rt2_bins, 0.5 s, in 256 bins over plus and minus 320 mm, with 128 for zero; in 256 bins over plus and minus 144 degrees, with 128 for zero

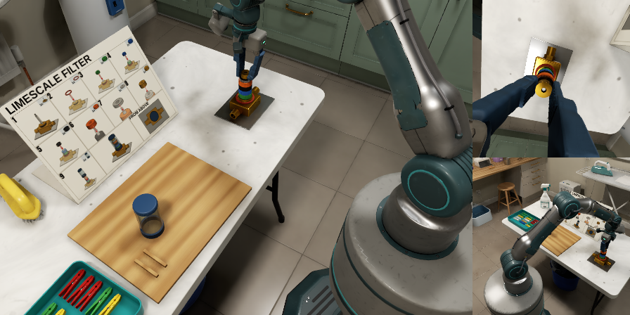R 668 -57 140, 4 3 -100, 96 28 5, 25. Base. Camera -48 597 876, 49 -43 -76, -66 -75 0

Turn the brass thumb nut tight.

0 127 123 128 128 128 75 208 128 128 128
